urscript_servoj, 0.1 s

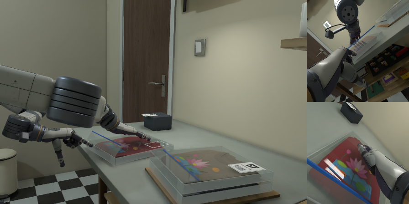R joints 76 33 -96 99 -148 55 -110, 615 -62 799, 15 4 -99, 95 27 15, 30, tips 55 104 74, 27 143 97, 4 154 101, -17 145 98, -40 123 85. L joints 49 21 -97 124 -23 -98 89, 435 -25 801, 52 -7 -85, -85 10 -52, 73, tips 15 12 123, 15 -107 123, 6 -44 74, -10 -40 66, -22 -39 60. Torso joints 619. Base. Camera 244 -919 1118, 49 86 -13, 87 -49 3
servoj([1.3230, 0.5813, -1.6765, 1.7274, -2.5766, 0.9576, -1.9183]) # right
rq_move(176) # right
set_thumb([0.055, 0.104, 0.074]) # right
set_index([0.027, 0.143, 0.097]) # right
set_middle([0.004, 0.154, 0.101]) # right
set_ring([-0.017, 0.145, 0.098]) # right
set_little([-0.040, 0.123, 0.085]) # right
servoj([0.8548, 0.3613, -1.7016, 2.1650, -0.3972, -1.7168, 1.5570]) # left
rq_move(62) # left
set_thumb([0.015, 0.012, 0.123]) # left
set_index([0.015, -0.107, 0.123]) # left
set_middle([0.006, -0.044, 0.074]) # left
set_ring([-0.010, -0.040, 0.066]) # left
set_little([-0.022, -0.039, 0.060]) # left
set_torso([0.619])
set_base([0.000, 0.000, 0.0000])

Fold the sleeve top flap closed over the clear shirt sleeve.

servoj([1.3250, 0.5794, -1.6793, 1.7221, -2.5578, 0.9586, -1.9267]) # right
rq_move(183) # right
set_middle([0.004, 0.148, 0.107]) # right
set_ring([-0.017, 0.145, 0.097]) # right
set_little([-0.040, 0.123, 0.086]) # right
servoj([0.8755, 0.3479, -1.6811, 2.1935, -0.3698, -1.7574, 1.5352]) # left
rq_move(64) # left
set_thumb([0.015, 0.013, 0.123]) # left
set_index([0.015, -0.106, 0.124]) # left
set_middle([0.006, -0.044, 0.073]) # left
set_little([-0.021, -0.039, 0.060]) # left
